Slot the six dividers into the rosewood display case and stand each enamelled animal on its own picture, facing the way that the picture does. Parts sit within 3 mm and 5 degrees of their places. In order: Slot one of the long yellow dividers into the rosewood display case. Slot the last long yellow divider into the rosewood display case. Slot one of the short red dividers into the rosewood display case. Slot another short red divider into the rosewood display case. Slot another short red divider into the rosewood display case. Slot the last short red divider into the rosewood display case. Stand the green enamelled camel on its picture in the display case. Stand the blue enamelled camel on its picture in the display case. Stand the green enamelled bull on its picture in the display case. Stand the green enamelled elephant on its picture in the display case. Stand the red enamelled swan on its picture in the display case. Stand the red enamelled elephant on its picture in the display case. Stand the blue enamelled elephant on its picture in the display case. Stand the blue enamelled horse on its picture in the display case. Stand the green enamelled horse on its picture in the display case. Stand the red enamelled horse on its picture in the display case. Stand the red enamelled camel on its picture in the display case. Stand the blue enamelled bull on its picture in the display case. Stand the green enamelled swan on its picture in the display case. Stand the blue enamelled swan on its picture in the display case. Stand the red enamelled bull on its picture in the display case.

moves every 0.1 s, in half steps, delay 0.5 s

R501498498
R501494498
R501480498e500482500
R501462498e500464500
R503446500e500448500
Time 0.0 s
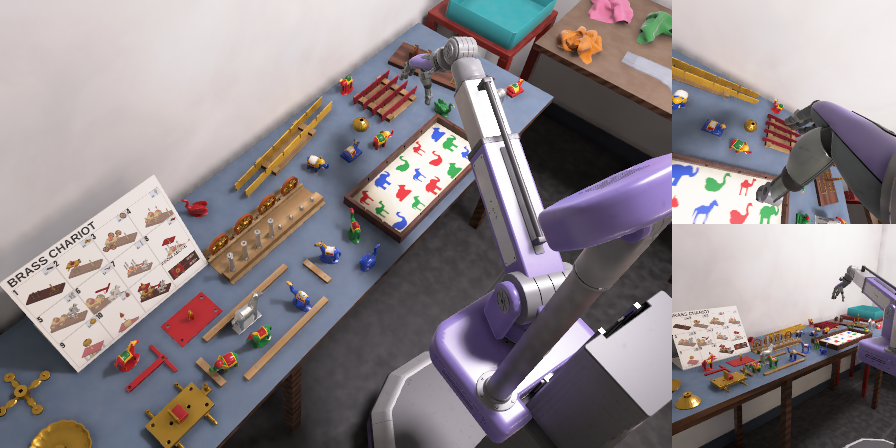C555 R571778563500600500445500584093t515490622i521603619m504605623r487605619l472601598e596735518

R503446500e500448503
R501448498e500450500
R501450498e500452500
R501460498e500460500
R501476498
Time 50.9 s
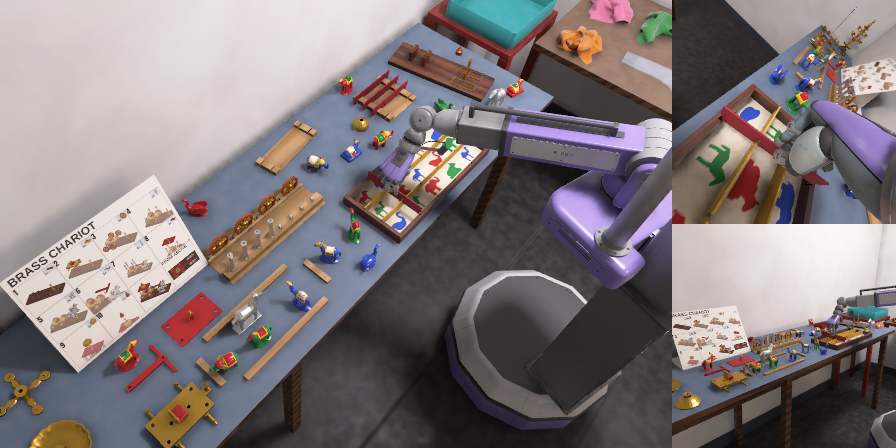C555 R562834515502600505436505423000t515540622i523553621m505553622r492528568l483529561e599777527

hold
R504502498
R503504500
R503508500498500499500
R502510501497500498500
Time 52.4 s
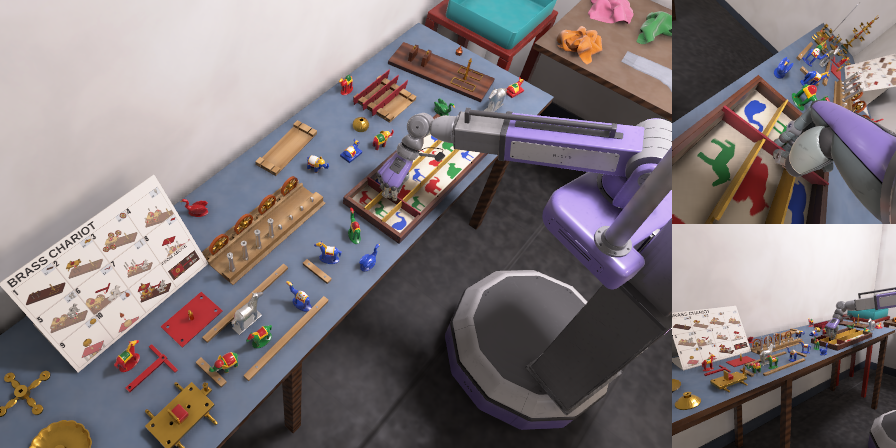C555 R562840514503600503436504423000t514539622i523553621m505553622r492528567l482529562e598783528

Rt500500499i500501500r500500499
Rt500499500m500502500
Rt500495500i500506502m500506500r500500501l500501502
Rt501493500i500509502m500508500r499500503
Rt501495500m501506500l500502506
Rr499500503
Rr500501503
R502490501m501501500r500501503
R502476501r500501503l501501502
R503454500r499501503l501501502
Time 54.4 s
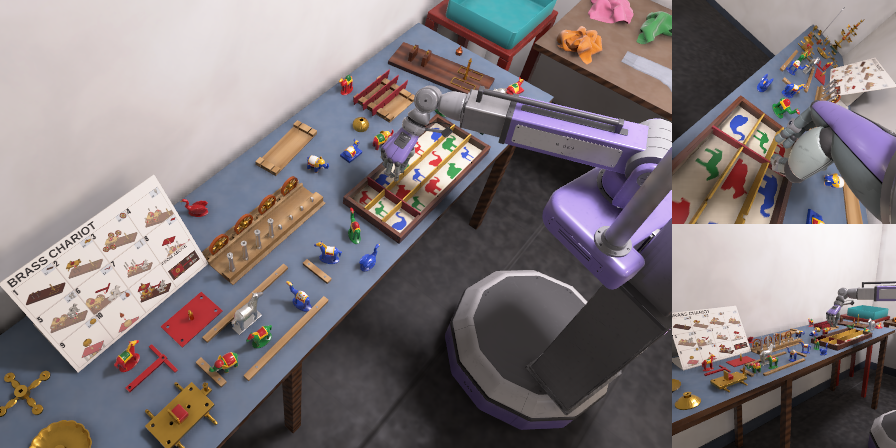C555 R562813522503600503428504430017t515531622i523564623m507564623r491531578l482532570e602759535

R507500644500560503500
R508500642502560501500
R508500642503560502500
R507498644503558502500
R506498641503558502500
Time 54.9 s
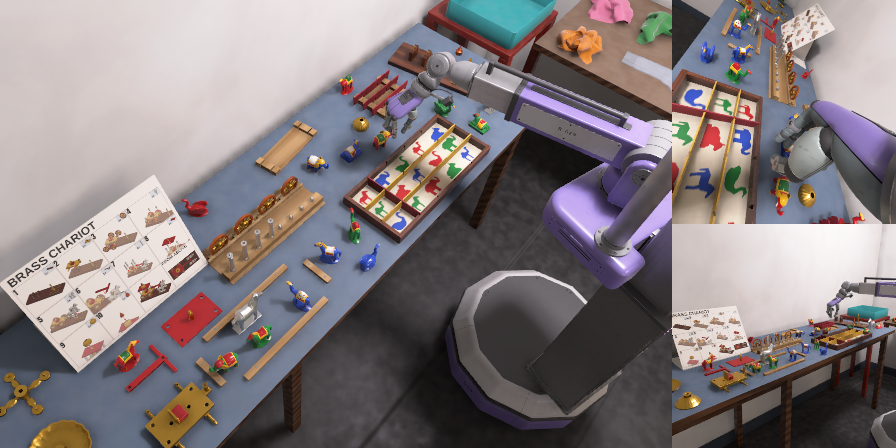C555 R563807556503600500404503472017t515531622i523564623m507564623r491531578l482532570e609756556

R506498641503558502500
R507500636504558501500
R506504621503550500500
R507510599503542500500
R505520568503530502500
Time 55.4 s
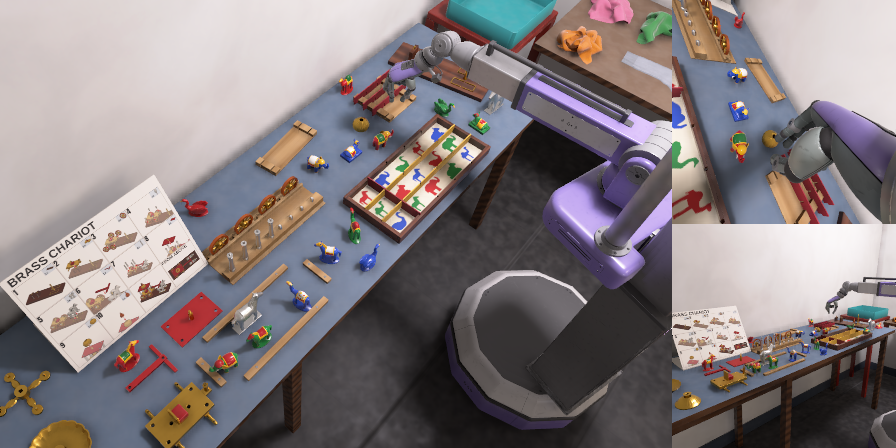C555 R564807591501600499402501522017t515531622i523564623m507564623r491531578l482532570e611756575

R504532535
R503534510
R503524500
R501510498
hold
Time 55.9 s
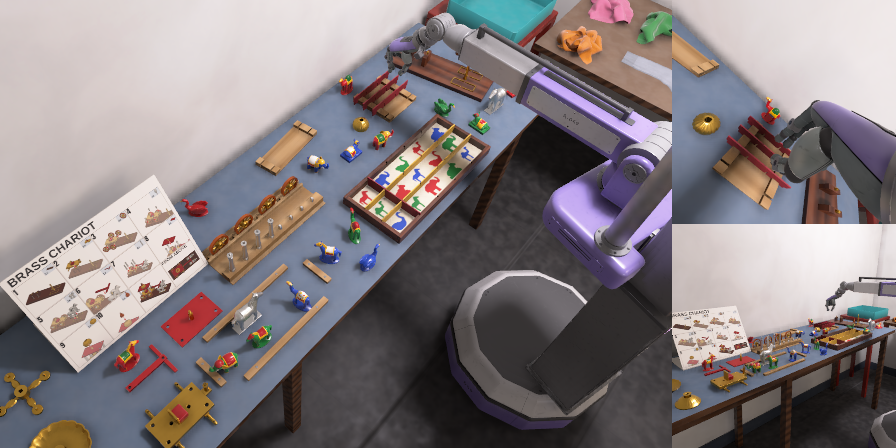C555 R565809621500600499420501561017t515531622i523564623m507564623r491531578l482532570e607758590

hold
hold
R503510500
R503524502
R502550504
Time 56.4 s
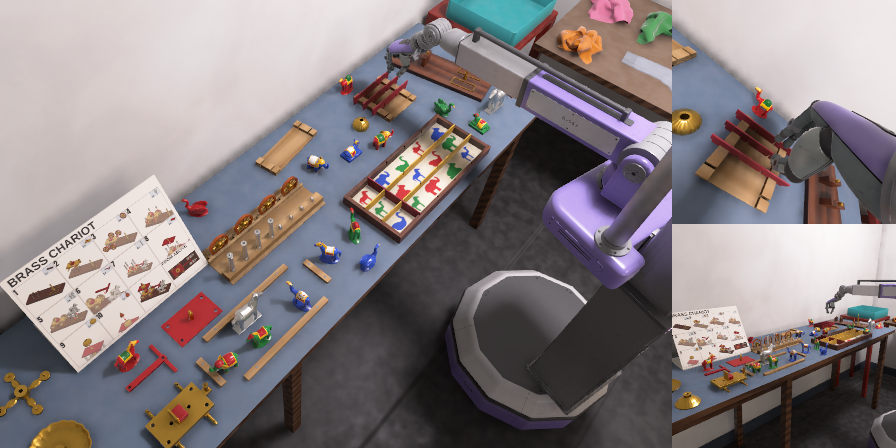C555 R565815624500600500423500563017t515531622i523564623m507564623r491531578l482532570e607763591

R500570503
R502580501
R503578500
R503564500
R503546500
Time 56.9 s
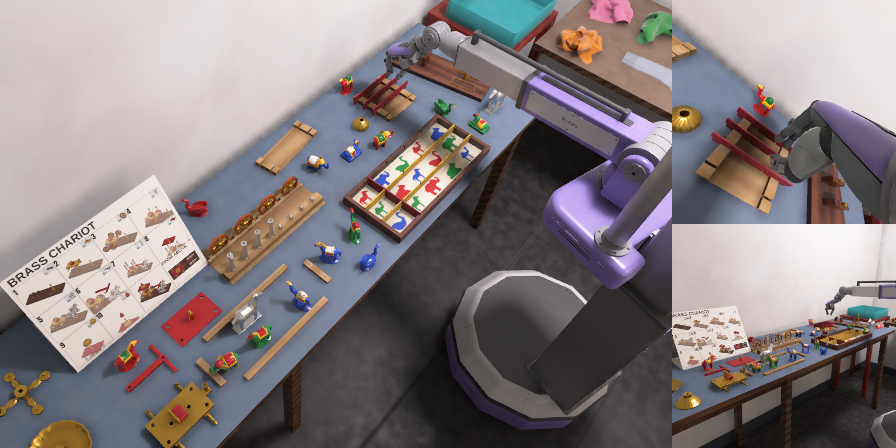C555 R565820624500600500423500563017t515531622i523564623m507564623r491531578l482532570e607768591

R503526500
R504512498
hold
hold
hold
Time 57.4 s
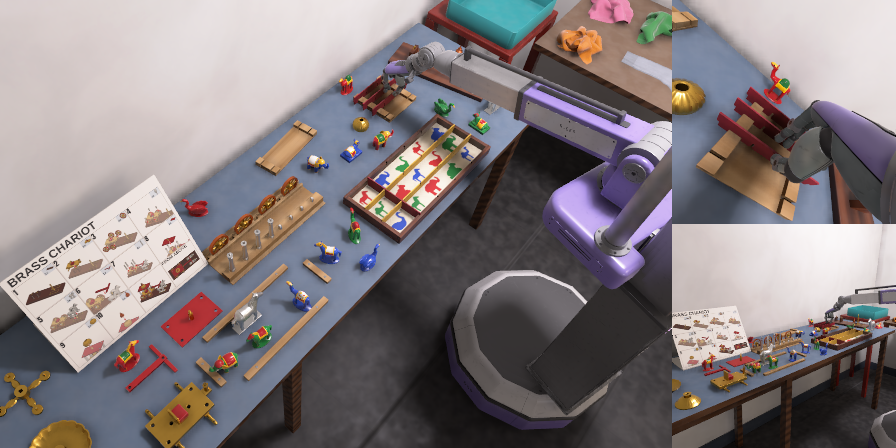C555 R565837624500600500423500563017t515531622i523564623m507564623r491531578l482532570e607781592

R501500498t500504500i501495499m500497500
R502504497t500505500i501494499m500495500
Rt500505500i500495499
Rt500504500m500495500
R503498500t500504500i500496499m500495500
Rt500504500i500496499m500495500
Rt500504500i500496499m500495500
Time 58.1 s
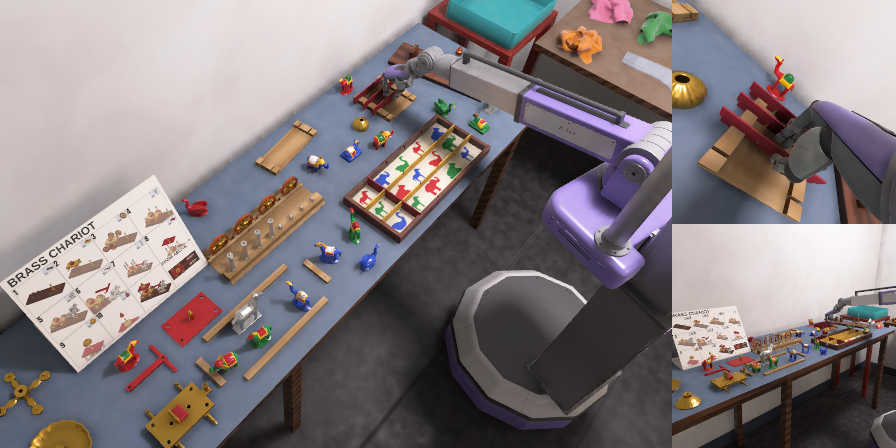C555 R565840624500600500423500563013t515533622i524561623m507562623r491531578l482532570e607785591

Rt500503499i499499500m500499500
Rt501511495i499496499m499495497r500499497l501499498
Rt502518491i498492497m499492495r500499496l501499496
Rt503519490i498491497m499490494r500499496l502499496
Rt503519491i498490496m499489494r500499496l502500496
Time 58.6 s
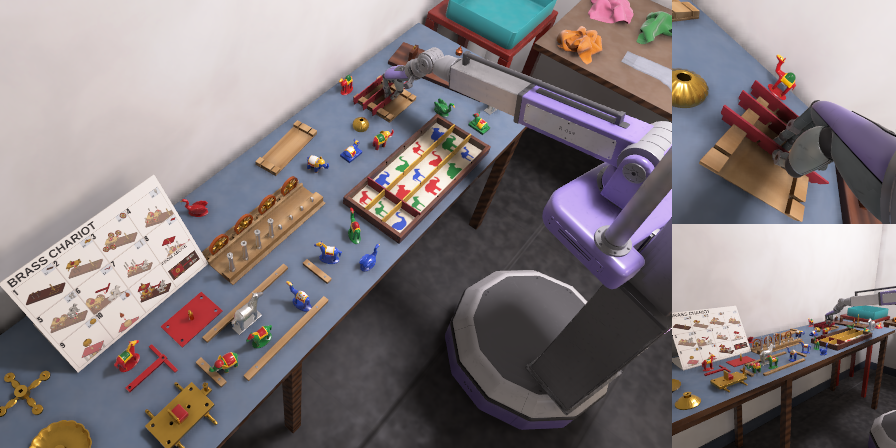C555 R565841624500600500423499563001t515539622i524555621m507555623r491531578l482532570e607786591

Rm499489495r500499496l502500496
Rr500499496l501499496
Rt502519491r500499496l501499496
Rl501499501
hold
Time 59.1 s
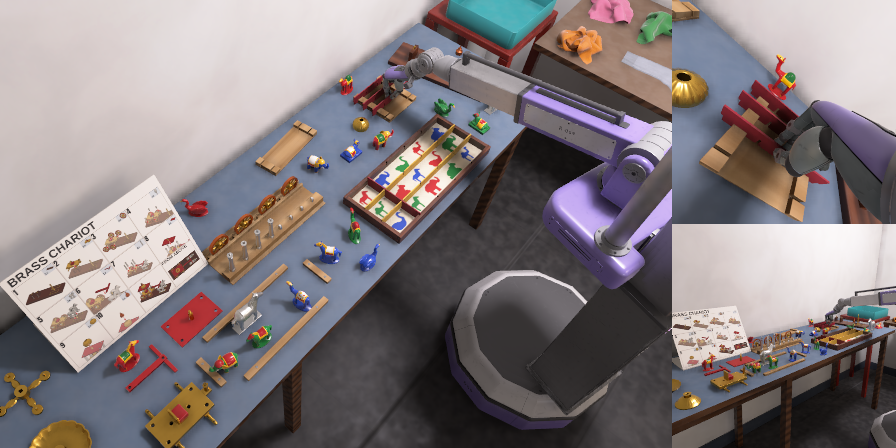C555 R565841624500600500423500563000t515541621i523554621m507554622r491530575l483531566e607786591

R503498500498500499500
hold
Ri497491497l501500502
R503496500
hold
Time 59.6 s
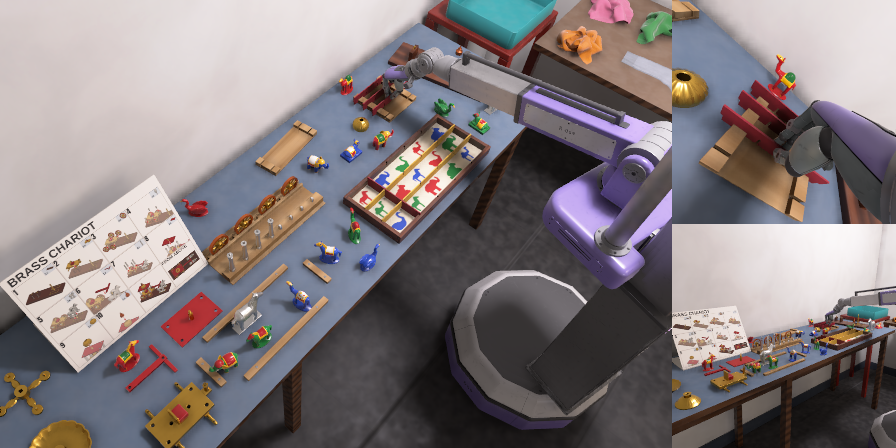C555 R565841624500600500423499563000t515541621i524554621m508554623r492529571l484530561e607786591

hold
hold
hold
R503482500
R503462500
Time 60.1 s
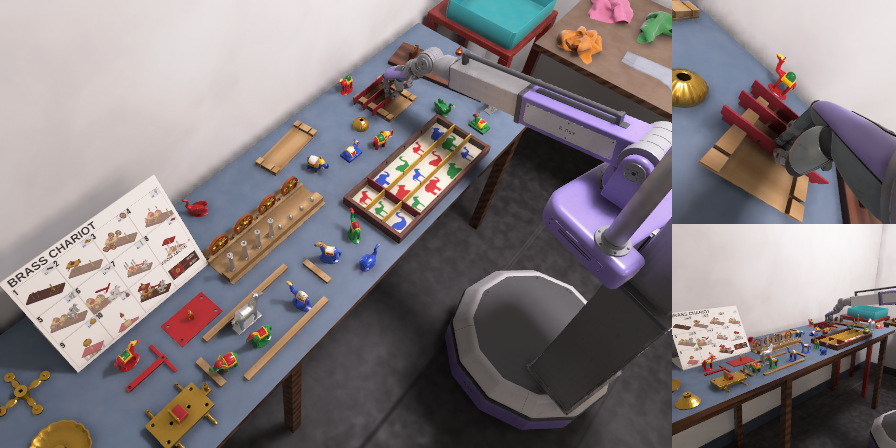C555 R565841624500600500423500563000t515541621i523554621m507554623r492529571l484530562e606785592

R503434500
R502412497500502500500
R502386487500506500500
R505374469500514500500
R512388432500534500500
R518414394500552500500
R519448365501566498500
